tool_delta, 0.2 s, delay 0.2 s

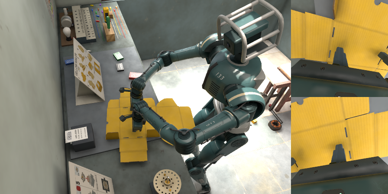R -62 1108 906, -20 98 -2, -8 0 100, 0. L -42 1097 745, -17 99 4, -6 -5 100, 0. Base. Camera 1148, 1 74 67, 100 -2 0

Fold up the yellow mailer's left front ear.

R557550465500512501500 L508497533506501501500 B500500500
